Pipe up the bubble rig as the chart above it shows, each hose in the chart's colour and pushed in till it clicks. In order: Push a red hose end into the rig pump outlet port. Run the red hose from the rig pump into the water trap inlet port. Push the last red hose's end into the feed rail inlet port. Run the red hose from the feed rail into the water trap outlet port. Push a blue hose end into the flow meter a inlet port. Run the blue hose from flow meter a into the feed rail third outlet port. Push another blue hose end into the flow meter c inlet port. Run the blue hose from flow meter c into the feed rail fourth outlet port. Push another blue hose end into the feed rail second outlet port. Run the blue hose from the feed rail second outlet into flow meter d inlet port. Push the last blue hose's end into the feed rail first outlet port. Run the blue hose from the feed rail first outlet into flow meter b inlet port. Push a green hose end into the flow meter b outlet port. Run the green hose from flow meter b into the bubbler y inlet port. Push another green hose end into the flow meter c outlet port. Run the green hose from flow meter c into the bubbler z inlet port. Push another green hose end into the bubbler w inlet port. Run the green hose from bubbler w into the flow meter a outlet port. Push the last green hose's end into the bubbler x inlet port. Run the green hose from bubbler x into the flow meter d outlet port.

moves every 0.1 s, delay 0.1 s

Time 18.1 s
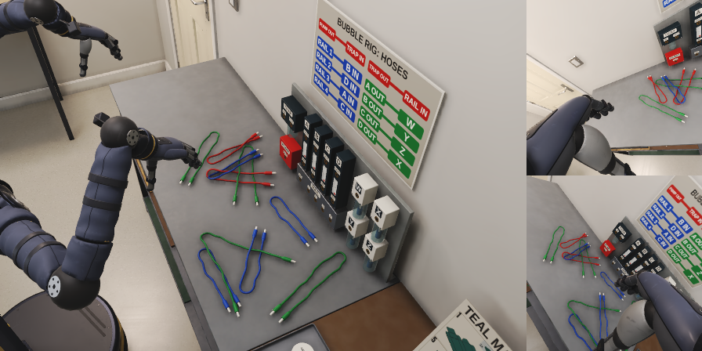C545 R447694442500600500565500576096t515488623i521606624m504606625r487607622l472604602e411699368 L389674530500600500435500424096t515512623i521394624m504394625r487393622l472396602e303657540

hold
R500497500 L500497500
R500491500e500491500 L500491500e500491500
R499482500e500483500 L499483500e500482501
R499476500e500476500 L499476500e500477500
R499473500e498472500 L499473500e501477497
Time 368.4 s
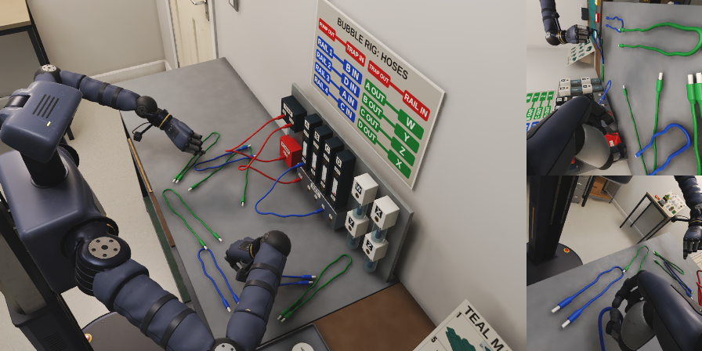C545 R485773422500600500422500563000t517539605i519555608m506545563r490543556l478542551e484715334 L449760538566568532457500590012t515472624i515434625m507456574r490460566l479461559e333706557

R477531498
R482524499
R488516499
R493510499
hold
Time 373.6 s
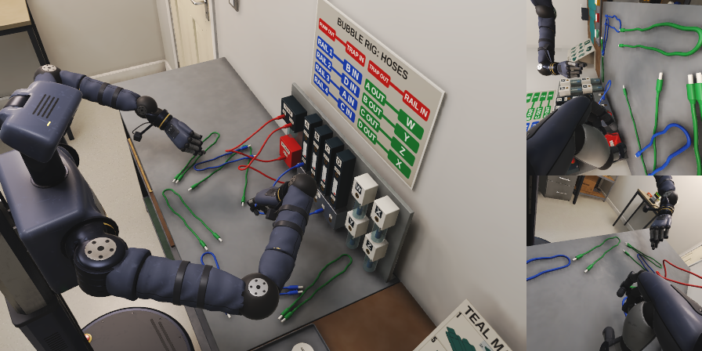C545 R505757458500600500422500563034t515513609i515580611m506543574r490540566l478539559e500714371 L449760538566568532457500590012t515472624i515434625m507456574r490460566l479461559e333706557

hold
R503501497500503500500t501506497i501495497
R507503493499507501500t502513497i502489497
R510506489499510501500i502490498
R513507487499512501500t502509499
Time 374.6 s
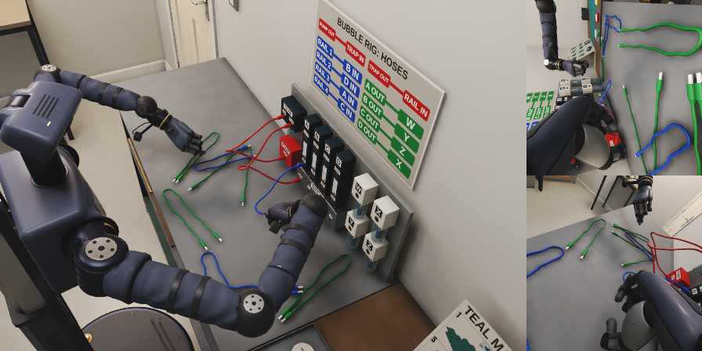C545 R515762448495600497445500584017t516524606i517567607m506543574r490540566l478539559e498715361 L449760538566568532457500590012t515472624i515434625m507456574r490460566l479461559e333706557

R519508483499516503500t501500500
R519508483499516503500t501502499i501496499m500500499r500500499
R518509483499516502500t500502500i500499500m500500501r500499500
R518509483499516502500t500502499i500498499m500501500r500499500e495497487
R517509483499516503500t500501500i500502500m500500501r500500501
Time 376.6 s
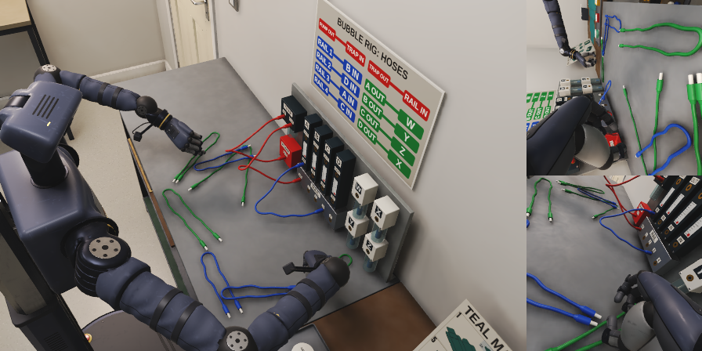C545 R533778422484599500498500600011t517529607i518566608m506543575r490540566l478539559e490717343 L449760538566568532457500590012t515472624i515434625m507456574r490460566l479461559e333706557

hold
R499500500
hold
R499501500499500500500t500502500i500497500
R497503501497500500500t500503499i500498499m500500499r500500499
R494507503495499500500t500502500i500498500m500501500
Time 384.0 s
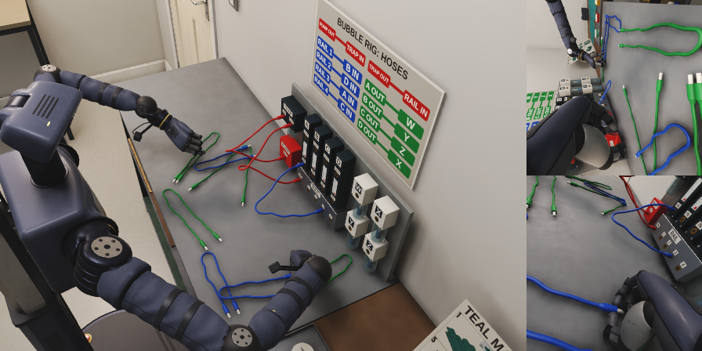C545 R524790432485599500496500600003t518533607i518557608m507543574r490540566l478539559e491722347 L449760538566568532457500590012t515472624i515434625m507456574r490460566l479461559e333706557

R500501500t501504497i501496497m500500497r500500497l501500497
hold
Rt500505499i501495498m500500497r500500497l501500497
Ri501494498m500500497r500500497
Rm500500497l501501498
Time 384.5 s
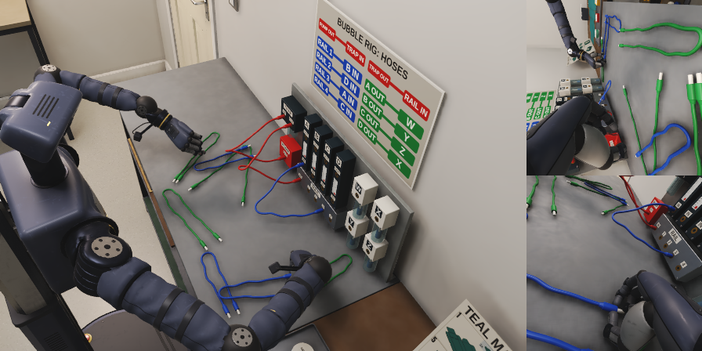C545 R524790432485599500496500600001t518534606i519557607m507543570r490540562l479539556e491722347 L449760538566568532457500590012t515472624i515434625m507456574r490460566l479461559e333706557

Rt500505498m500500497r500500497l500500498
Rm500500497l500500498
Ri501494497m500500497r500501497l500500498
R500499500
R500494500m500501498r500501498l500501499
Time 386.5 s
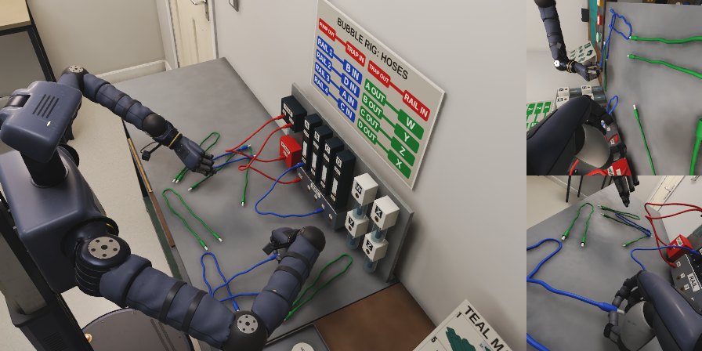C545 R511776441486599494462500592000t518535606i519555608m507545563r490543557l478541551e494719354 L462761510566568532457499590012t515472624i515434625m507456574r490460566l479461559e357711560

R493496505500494501500 L521501454
R497498503 L521501454
R499499501500499500500 L521501454
L521501454
L521501455
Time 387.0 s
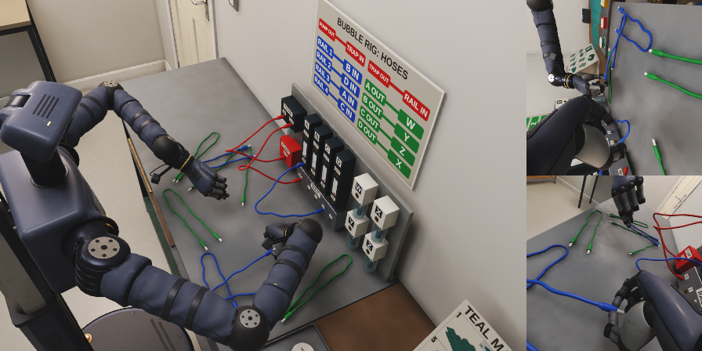C545 R509775443486599494457500590000t518535606i519555608m507545563r490543557l478541551e495719355 L473762488566568532457500590012t515472624i515434625m507456574r490460566l479461559e378720556

L521501455e548511475
L521501455e547509471
L521501454e544509469
L521502454
L521501455
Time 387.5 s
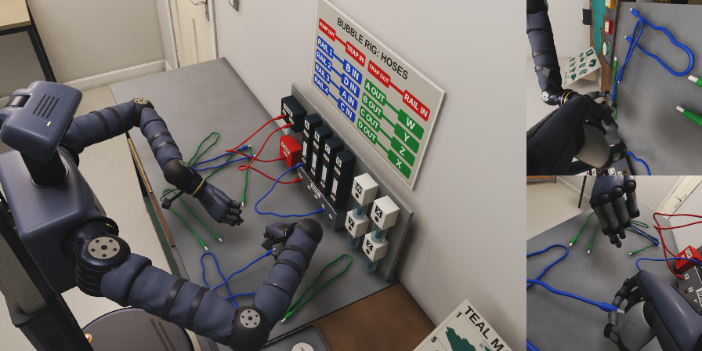C545 R509775443486599493457500590000t518535606i519555608m507545563r490543557l478541551e495719355 L486763461566568532456500590012t515472624i515434625m507456574r490460566l479461559e408727539

L520501456
L517501461
L514500469
L510500479
L506500487
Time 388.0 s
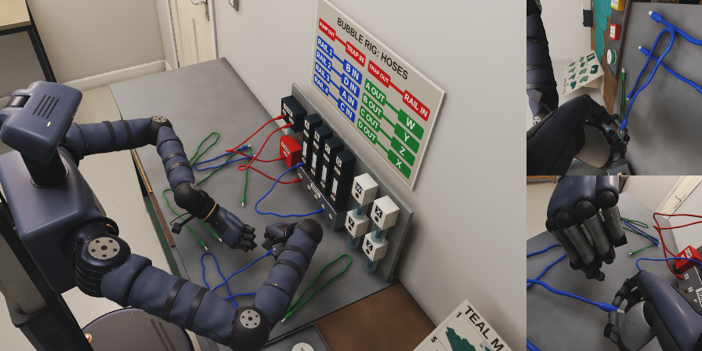C545 R510775443486599494457500590000t518535606i519555608m507545563r490543557l478541551e495719355 L494763443566568532456500590012t515472624i515434625m507456574r490460566l479461559e420730524

L503500494
L500500498
hold
hold
L500500500
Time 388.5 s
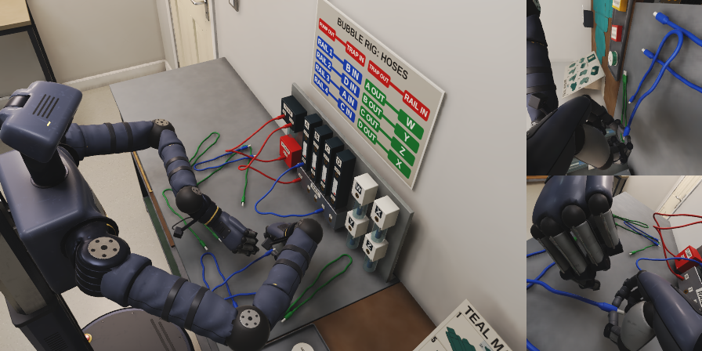C545 R509775443486599494457500590000t518535606i519555608m507545563r490543557l478541551e495719355 L495763441566568532456500590012t515472624i515434625m507456574r490460566l479461559e422730521

hold
hold
L503502499501499499500
L506504497501498498500
L512508495502497496500
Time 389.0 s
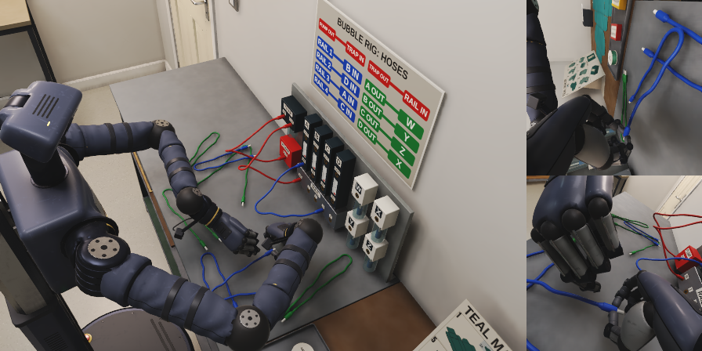C545 R509775443486599494457500590000t518535606i519555608m507545563r490543557l478541551e495719355 L496764441566567533456499590012t515472624i515434625m507456574r490460566l479461559e423731520

L517511493502496495500e507507483
L517514495502496496500
L514515498502498497500e500514489
L509512501e496517493
L504508502e494515497
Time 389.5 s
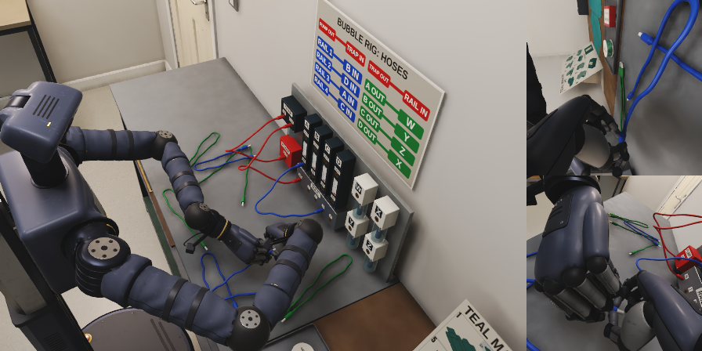C545 R510775443486599494457500590000t518535606i519555608m507545563r490543557l478541551e495719355 L505771439568562539451499587012t515472624i515434625m507456574r490460566l479461559e424737512

hold
L500501501
hold
L500500500
hold
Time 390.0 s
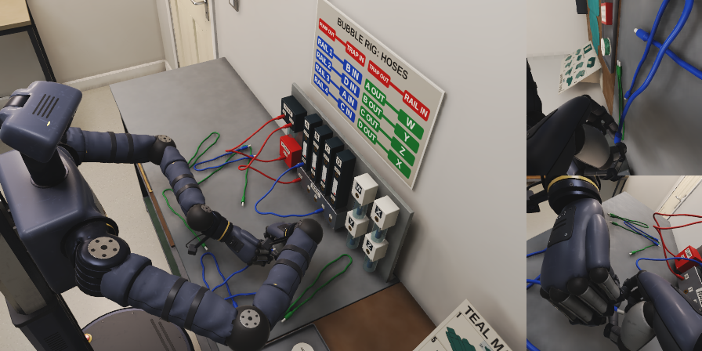C545 R509775443486599494457500590000t518535606i519555608m507545563r490543557l478541551e495719355 L505772439568562539451499587012t515472624i515434625m507456574r490460566l479461559e423739512

hold
L500500500t500496500i501504500
L501500500
R500500500 Lt500496500i500504500
Lt500497500i500504500
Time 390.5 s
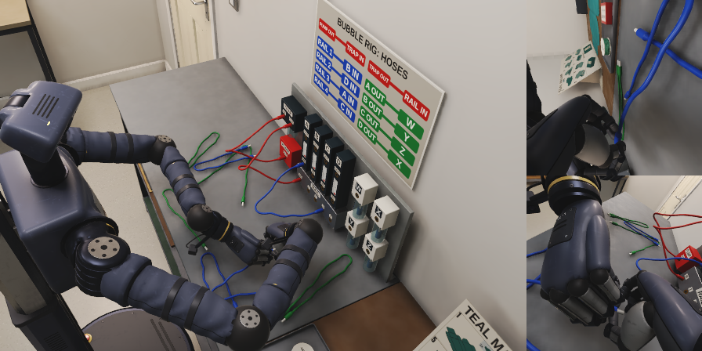C545 R509775443486599494457500590000t518535606i519555608m507545563r490543557l478541551e495719355 L505772439568562539451499587007t515469624i516438625m507456574r490460566l479461559e423739512

Lt500497500i500504500
L500500500t500497500i501505500
Lt500497500i501505500
Lt500501500i500501500
Lt500496499i500504498r500500499
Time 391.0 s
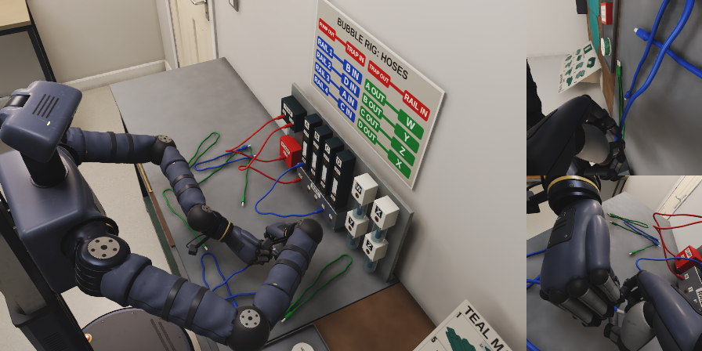C545 R510775443486599494457500590000t518535606i519555608m507545563r490543557l478541551e495719356 L505772439568562539451499587002t516466624i516442626m507456574r490460566l479461559e424739512

Lt500492498i501508497m500500497r500500497l500500498
Lt500491497i501509497
Lt501491497i502510497m500500497r500500497l501500497
Lt501491497m500500497r500500497
Lm500500497r500500497l501499498
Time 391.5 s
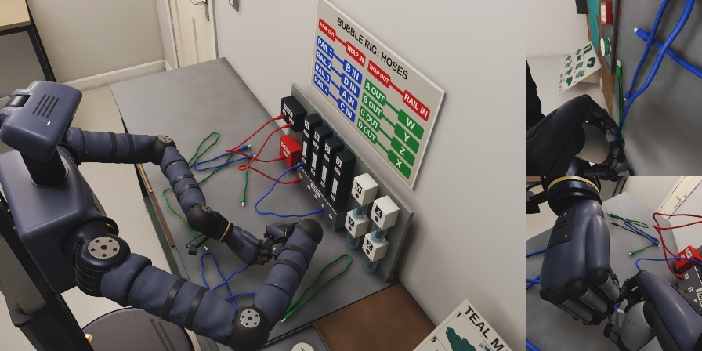C545 R509775443486599494457500590000t518535606i519555608m507545563r490543557l478541551e495719356 L505772439568562539451499587001t515465624i516443625m507456570r490460562l479461556e424739512

Lm500500497r500500497l500500498
hold
Lm500500497r500499497l500500498
hold
Lt501490497i501510496m500500497l500499498
Lt502483494i503518493r500499499l500499499
Lt503475490i505525488r500498499l500499499
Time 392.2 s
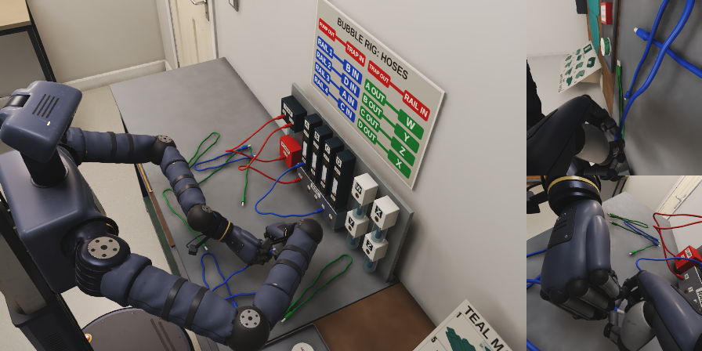C545 R509775443486599494457500590000t518535606i519555608m507545563r490543557l478541551e495719355 L505772439568562539451499587000t516465624i517443625m507456564r490459557l478460552e424739512

Lt503475489i504525488l500499499
Lt502479492i503520491m500499499r499499499
Lt502483494i503517493r499499499
hold
Rt502514492i503487493
Rt501507497i501494497
Rt500499500i500500499
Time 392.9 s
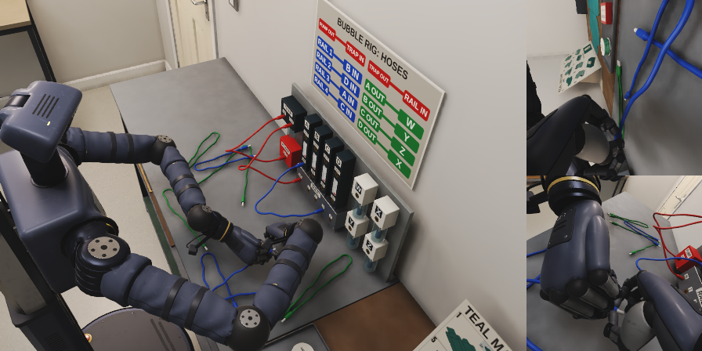C545 R510775443486599493457500590000t518535606i519555608m507545563r490543557l478541551e495719356 L505772439568562539451499587000t515464624i516444625m507455563r490457556l478459551e424739512

Rt500498500i500501500
Rt500497500i500502499
Rt500496501i500503499
Rt500493500i499509499m500499504r500498502l500499502
Rt499493500i498510500m500498507r500498504l500499503
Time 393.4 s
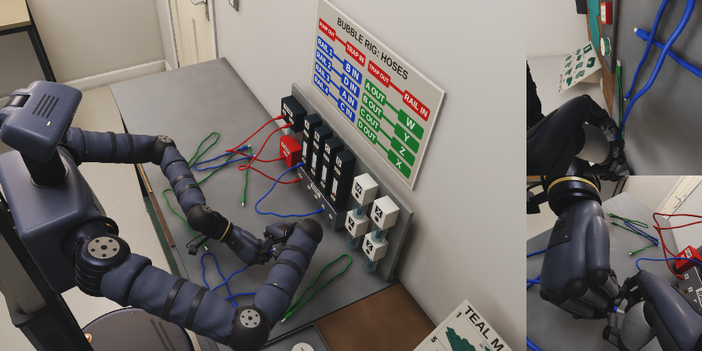C545 R510775443486599493457500590006t518531606i518558607m507545563r490543557l478541551e495719356 L505772439568562539451499587000t515465624i516444625m507455563r490457556l478459551e424739512

Rt499496500i499505501m500498507r500499503 Lt502487496i502512496
Rt500501500m500500506r500499506l501499505 Lt502488496i502511496
Rt500503500i500499500m500501504
Rm500501503r500500504l501499504
Rr500500502l500500502
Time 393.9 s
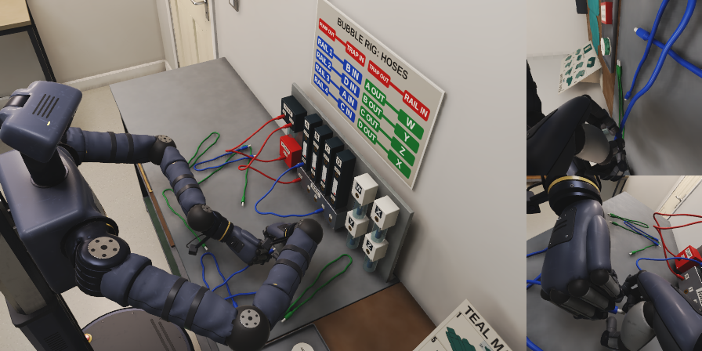C545 R509775443486599493457500590013t518527607i517566608m507543572r490540564l479539557e495719356 L505772439568562539451499587001t516465624i516443625m507455563r490457556l478459551e424739512

hold
hold
R501495501
R503489501
R505480501
R507472500
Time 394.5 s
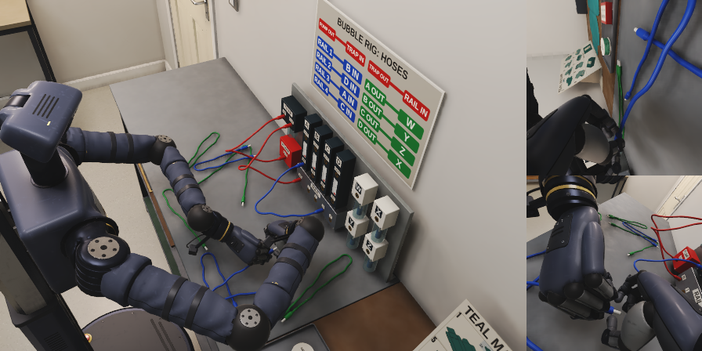C545 R510772443486599494457500590012t517528606i517566608m507544574r490540566l478539559e495718356 L505772439568562539451499587001t516464624i516443625m507455563r490457556l478459551e424739512

R509470495
R510473487
R508480485 L499503501
R505486488 L498509503500499500500
R503493494 L495515509499498501500
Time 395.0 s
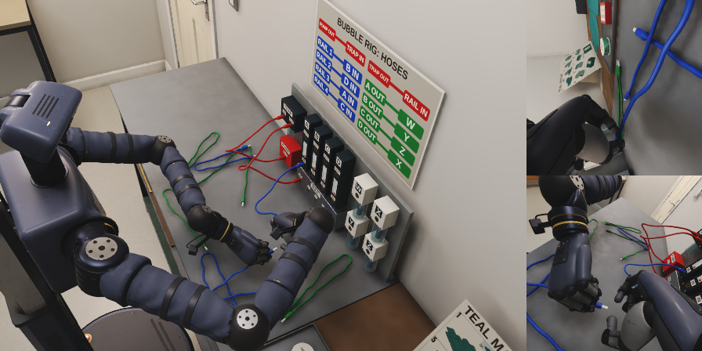C545 R515759438486599494457499590012t517528606i517566608m507544574r490540566l478539559e495714354 L505773439568562539451499587001t516464624i516443625m507455563r490457556l478459551e423740512

L493520515499497501500
L491516520499497501500
R499500500 L488509525499496502500
L487502528498495503500
L487501528498495503500
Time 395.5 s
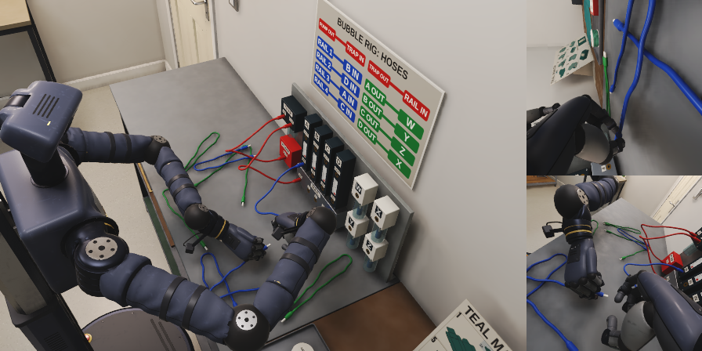C545 R515758437486599494457500590012t517528606i517566608m507544574r490540566l478539559e495713353 L500780449564564542446500584001t516464624i516443625m507455563r490457556l478459551e417744518

L487500527498496502500
L488499526499496502500e487496519
L491499521499496502500e491495515
Re501497501 L494500514
L497500507500498501500
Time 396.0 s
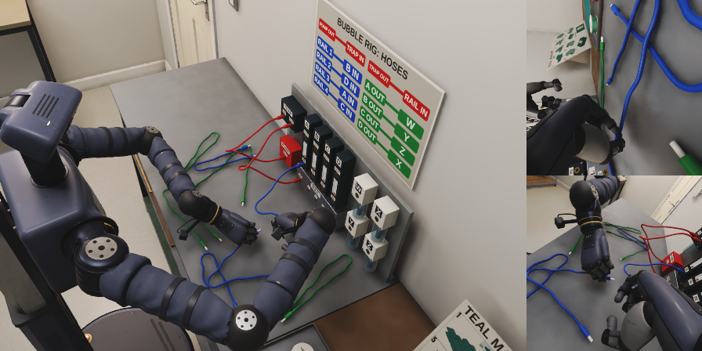C545 R515758437486599493457500590012t517528606i517566608m507544574r490540566l478539559e495713353 L494780462559568544440500580001t516464624i516443625m507455563r490457556l478459551e410744528

L499499503
L500499500500500500500
hold
hold
L496501508
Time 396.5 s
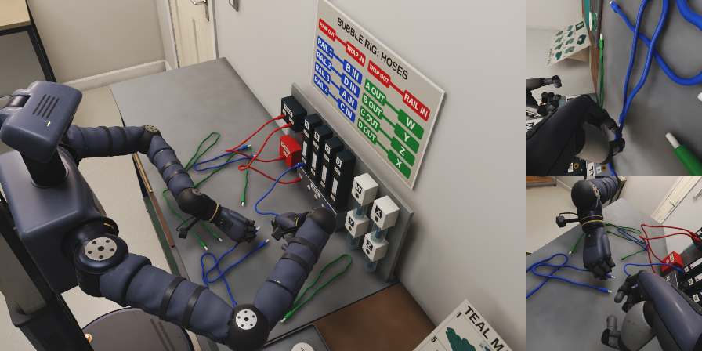C545 R515758437486599494457500590012t517528606i517566608m507544574r490540566l478539559e495713353 L494780464558568545439500579001t516464624i516443625m507455563r490457556l478459551e409743529

L491501517
L487502526
L485502531
L484502534
L484502533
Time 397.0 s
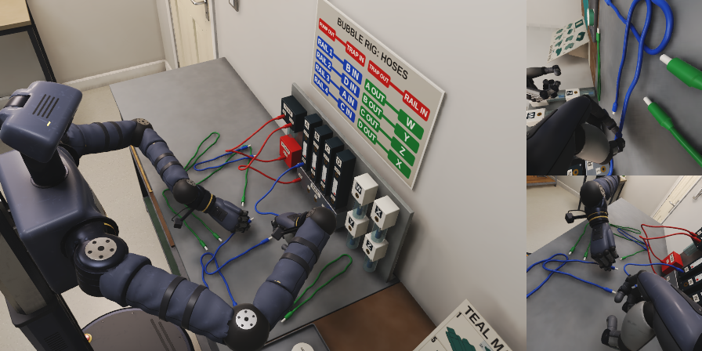C545 R515758437486599494457500590012t517528606i517566608m507544574r490540566l478539559e495713353 L488781475558568545439500579001t516464624i516443625m507455563r490457556l478459551e401743537

L485503531
L487503528e476490518
L490502522
L493500514
L497500507
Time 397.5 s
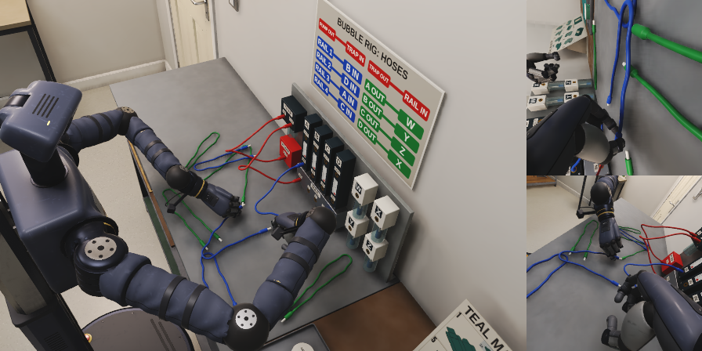C545 R515758437486599494457500590012t517528606i517566608m507544574r490540566l478539559e495712353 L480782490558568545439500579001t516464624i516443625m507455563r490457556l478459551e386738547

hold
hold
hold
hold
R503499495500500499500 L500494498500501500500
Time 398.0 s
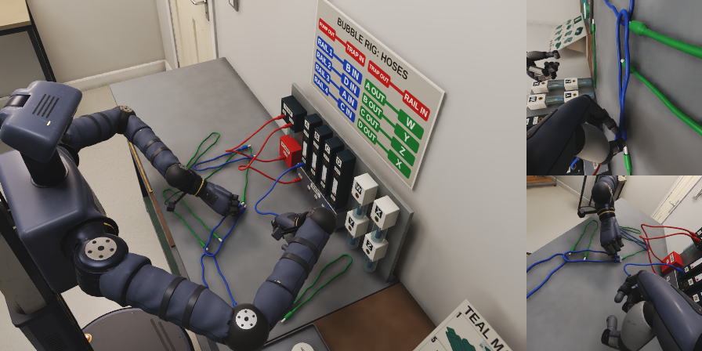C545 R515758437486599493457500590012t517528606i517566608m507544574r490540566l478539559e495712353 L480782491558568545439500579001t516464624i516443625m507455563r490457556l478459551e386738548

R506498489500500498500 L500486495500503500500
R510496481501500498500 L501476492500505500500
R513495476502500497500 L501469490500507500500
R514495474502500497500 L502464486500509500500
R514496474501500497500 L504463482500510500500
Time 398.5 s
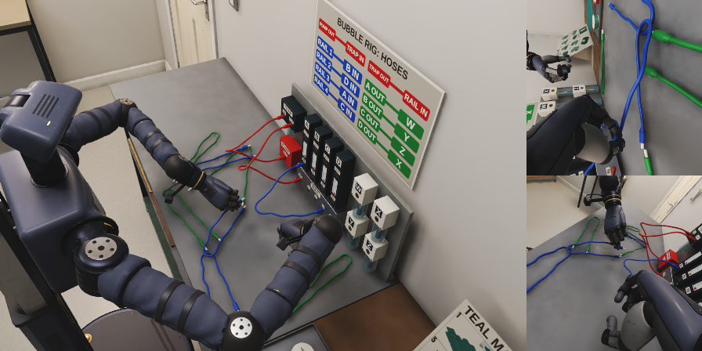C545 R520756429490599495457500590012t517528606i517566608m507544574r490540566l478539559e493712348 L481771487562568540446500584001t516464624i516443625m507455563r490457556l478459551e388732549

R514496474501500497500 L508466477500510500500
R514496474501500497500 L510472472500509501500e525475493
R514496474501500497500 L513480466500509501500e529481488
R515495474502500497500e493494489 L516487463499509500500e530489483
R515495474502500497500 L518493462499508500500e531495478
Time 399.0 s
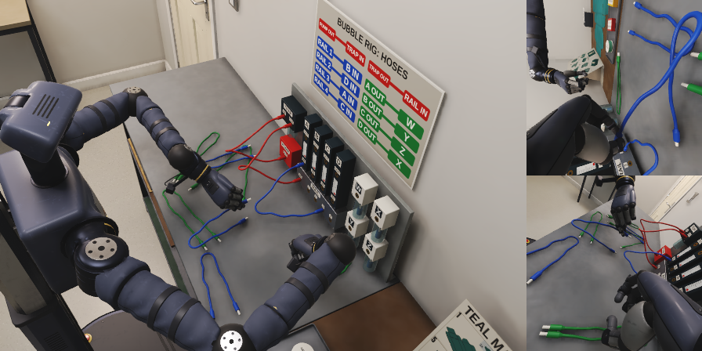C545 R529754414496600499457499590012t517528606i517566608m507544574r490540566l478539559e489710340 L488756470568568527463500593001t516464624i516443625m507455563r490457556l478459551e403718545

R514495475501500496500 L518497462500507500500e530497477
R510497481 L517500462500506500500e529499475
R506498487500500498500 L518500462500506499500e527499474
R503499495 L518500461500507499500
R501499499 L518501462500507500500t500487496i502513495
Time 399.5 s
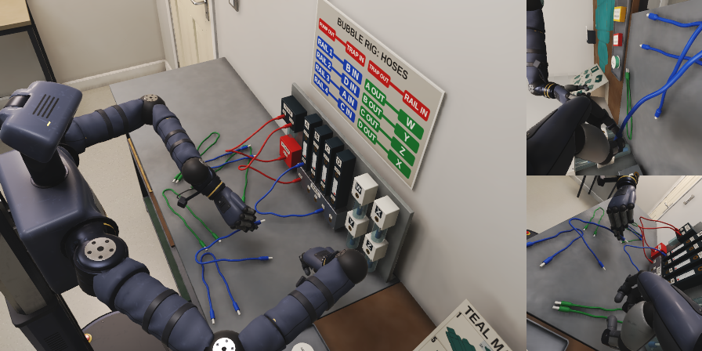C545 R534752405500600500457500590012t517528606i517566608m507544574r490540566l478539559e487709337 L497755451570568520473499596001t516464624i516443625m507455563r490457556l478459551e415717534

L519504463499506500500t501484494i503516493
L521508466499506500500t501487496i502513495
L522517471500505500500t502484494i503516494
L522526479500503499500t502481493i503518493e510523474
L520534490t502478492i503521491e504532479
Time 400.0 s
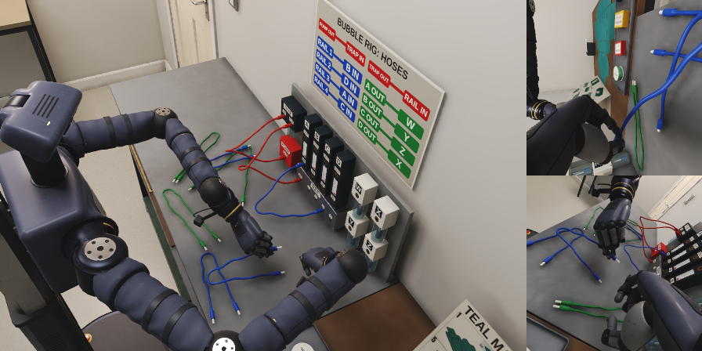C545 R534752405500600500457500590012t517528606i517566608m507544574r490540566l478539559e487709337 L508761433572568513483499599000t516464624i517443625m507455563r490457556l478459551e427718518

L518537499t503476490i503524489e499534484
L515535504500499500500t504474489i503526487e496532487
L511531505500498500500e496525489
L508522504t504477490i504523489e497514493
L505515503500499500500t503485494i502515494e498508496
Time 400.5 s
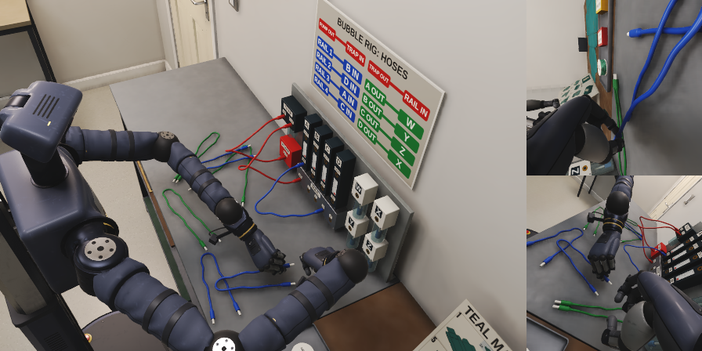C545 R534752405500600500457500590012t517528606i517566608m507544574r490540566l478539559e487709337 L517779432572568513482499598000t515464624i516443625m507455563r490457556l478459551e427733509

L501507504500497500500t503489496i502511496e498507499
L498502504500495500500e496509500
L496500507500492500500e493512502
L494500509500490500500e493513502
L494500509500489499500e494510502
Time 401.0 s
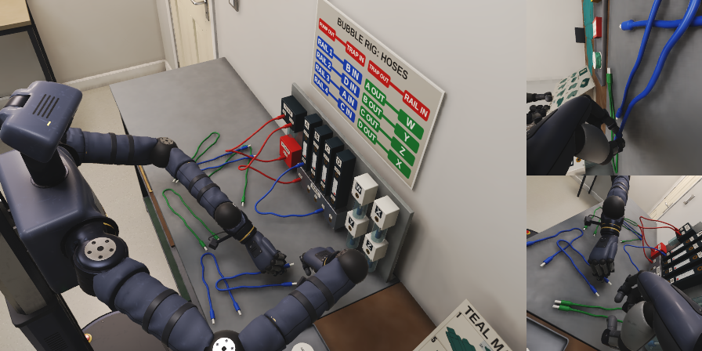C545 R534752405500600500457500590012t517528606i517566608m507544574r490540566l478539559e487709337 L516782435570569520473499596001t516464624i517443625m507455563r490457556l478459551e426738508

L494500509500488499500e495509501
L494500509500488500500
L494500509500489500500
L494500510500489500500
L494500510500489500500
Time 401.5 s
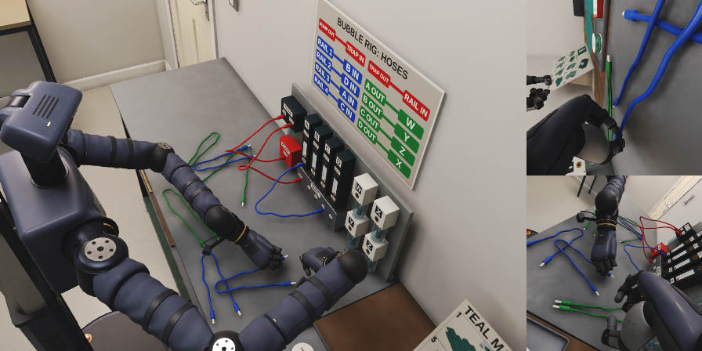C545 R534752405500600500457500590012t517528606i517566608m507544574r490540566l478539559e487709337 L513782441564568535452500588001t516464624i517443625m507455563r490457556l478459551e422745509

L494500509500489500500
L495500509500489500500
L495500509501489500500
L494500509501489500500
L494500509500489500500e501499498
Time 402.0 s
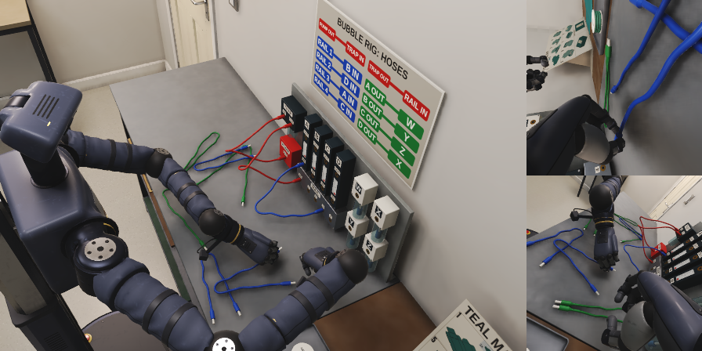C545 R534752405500600500457500590012t517528606i517566608m507544574r490540566l478539559e487709337 L510782446557568547437500577001t516464624i517443625m507455563r490457556l478459551e420749507

L495500510500489500500e504493501
L495500510500489500500t502487496i501513495e504495499
L495501509500489500500t502488497i501512496
L495500509500489500500t502488496
L495500509501489500500
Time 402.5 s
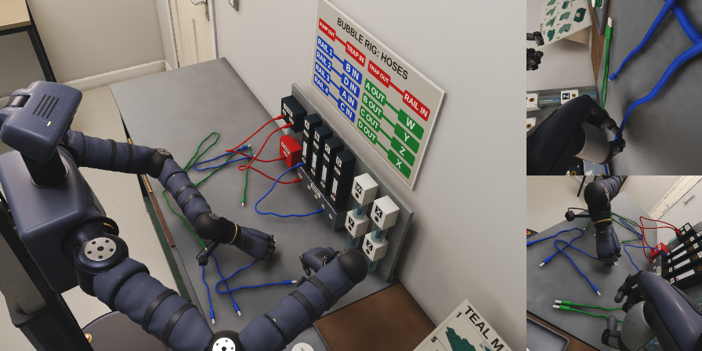C545 R534752405500600500457500590012t517528606i517566608m507544574r490540566l478539559e487709337 L507782452546568557422500563001t516465624i516443625m507455563r490457556l478459551e421748507

L496500507501491500500
L497500505500494500500
hold
hold
hold
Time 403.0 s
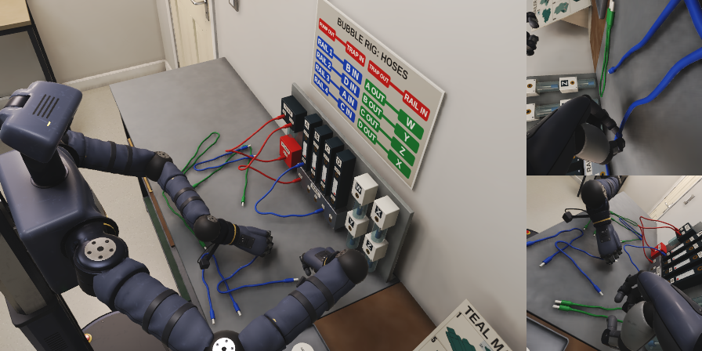C545 R534752405500600500457500590012t517528606i517566608m507544574r490540566l478539559e487709337 L505782455539568562416500553001t516465624i516443626m507455563r490457556l478459551e421750505

hold
hold
R499504507500502501500
R497508515500504502500
R496513523499505503500
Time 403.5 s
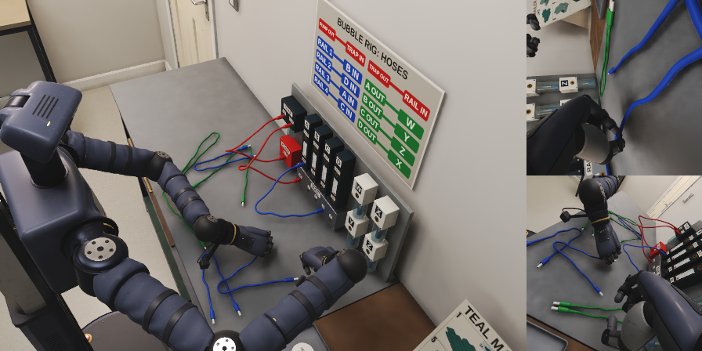C545 R534753407499600500459500591012t517528606i517566608m507544574r490540566l478539559e487709337 L505782455539568562416500554001t516465624i516443626m507455563r490457556l478459551e421750505

R496516528498507503500
R495519534498508504500
R494520537499509505500
R493521538499509505500
R494520537499509504500
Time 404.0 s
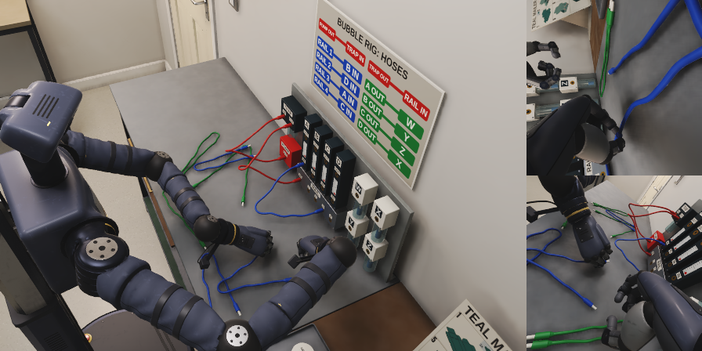C545 R531763424491600498472500596012t517528606i517566608m507544574r490540566l478539559e491713345 L505782455539568562416500554001t516465624i516443626m507455563r490457556l478459551e421750505

R495518532499508504500
R496514526500507503500
R496510518500505502500e504500509
R497506512500503501500e504499508
R499502506
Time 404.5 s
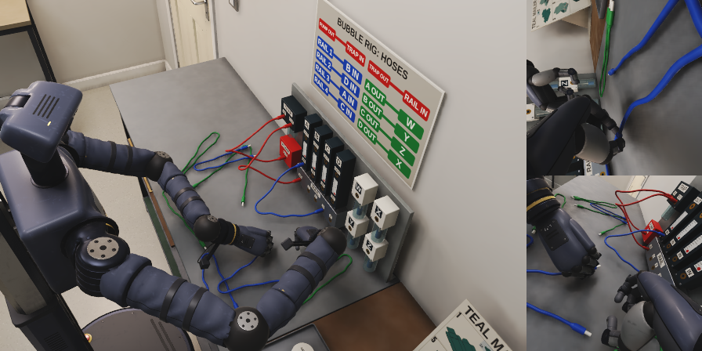C545 R528771438485599497483500599012t517528606i517566608m507544574r490540566l478539559e495716353 L505782455539568562416500554001t516465624i516443626m507455563r490457556l478459551e421750505

hold
hold
R501505494
R502510488
R503514483
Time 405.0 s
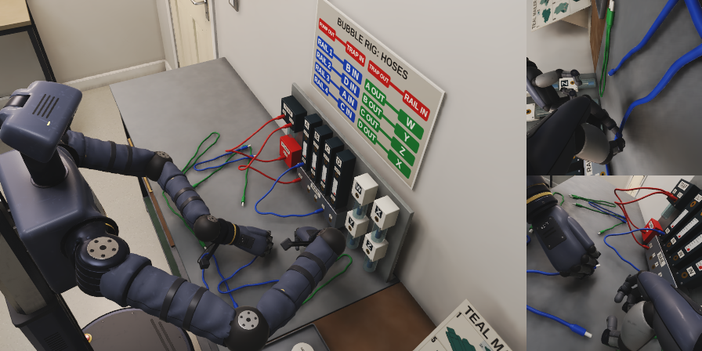C545 R528773437485599497484500599012t517528606i517566608m507544574r490540566l478539559e495717354 L505782455539568562416500554001t516465624i516443626m507455563r490457556l478459551e421750505

R504514482500499500500
R503512485
R502508490
R501504495
hold
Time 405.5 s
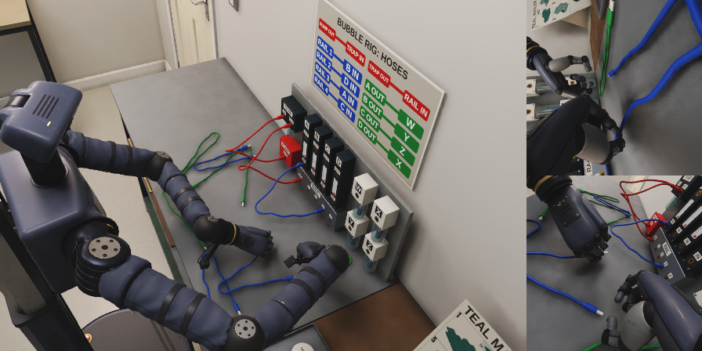C545 R530779430484599497483500599012t517528606i517566608m507544574r490540566l478539559e493719350 L505782455539568562416500554001t516465624i516443626m507455563r490457556l478459551e421750505

hold
hold
R496504500t500501499i500498499 Lt501488496
R492509500t500506498i501494498m500500498r500500498l501500499
R488516499500501500500t500502499i500498499m499500500r501500500l501500500
R487520498t501507498i501494498m500500498r500500498l500500498
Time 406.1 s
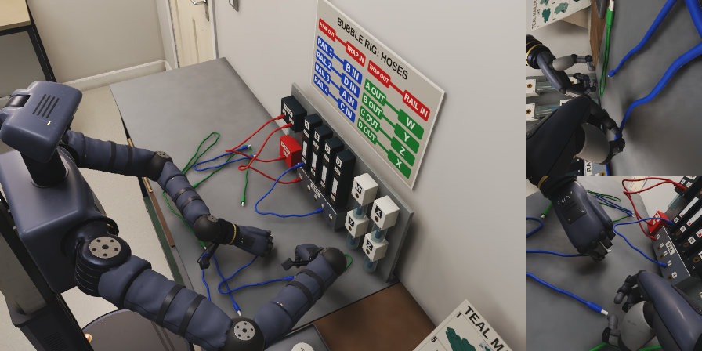C545 R528781430485599497483500599007t517531605i518562606m507544573r490540565l479539559e492719349 L505782455539568562416500554001t516465624i516443626m507455563r490457556l478459551e421750505

R491520498t500498501i499502501m500500502r500500501l500500501
R496517499
R499511501
R499506501i500501501
R500502500
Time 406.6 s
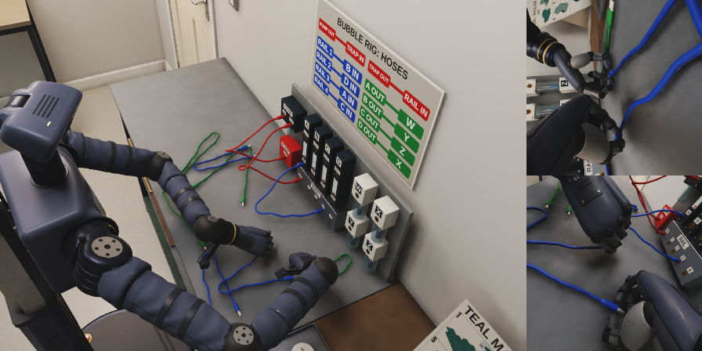C545 R525790429484599497484500599009t517530606i518564607m506544575r490540566l479539560e491722348 L505782455539568562416500554001t516465624i516443626m507455563r490457556l478459551e421750505

hold
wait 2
Rt500504500i500495500
hold
Rt500504500i500495500
Ri500495500
